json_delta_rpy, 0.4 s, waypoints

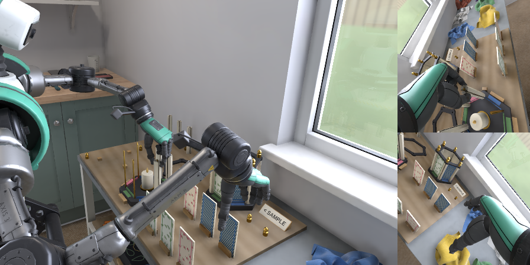R 469 -437 237, 0 2 -100, 89 46 1, 96, tips 15 -12 123, 21 106 124, 4 106 125, -13 107 122, -28 104 102. L 448 -51 168, -1 1 -100, -59 81 2, 7, tips 14 -30 124, 15 -60 126, 6 -44 69, -10 -40 62, -20 -37 57. Base. Camera 119 -873 637, 46 80 -38, 87 -48 4

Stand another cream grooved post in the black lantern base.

{"right": {"position": {"x": -0.2, "y": 0.0, "z": 0.1}, "thumb": {"thumb_x": -0.1, "thumb_y": 0.1, "thumb_z": 0.0}, "index": {"index_x": 0.0, "index_y": -0.1, "index_z": 0.0}, "middle": {"middle_x": 0.0, "middle_y": -0.1, "middle_z": 0.0}, "ring": {"ring_x": 0.0, "ring_y": -0.1, "ring_z": 0.0}, "little": {"little_x": 0.0, "little_y": -0.1, "little_z": 0.0}}, "left": {"position": {"x": 0.1, "y": 0.0, "z": -13.5}, "rotation": {"roll": 0.0, "pitch": -0.1, "yaw": 0.0}, "grip": 0.00, "thumb": {"thumb_x": 2.5, "thumb_y": -20.5, "thumb_z": -6.7}, "index": {"index_x": 3.1, "index_y": 19.1, "index_z": -7.1}, "middle": {"middle_x": -0.1, "middle_y": 0.2, "middle_z": -0.3}, "ring": {"ring_x": -0.2, "ring_y": -0.2, "ring_z": -0.5}, "little": {"little_x": 0.7, "little_y": 0.0, "little_z": 0.3}}, "base": {"forward": -0.1, "left": 0.1, "turn_left": 0.0}}
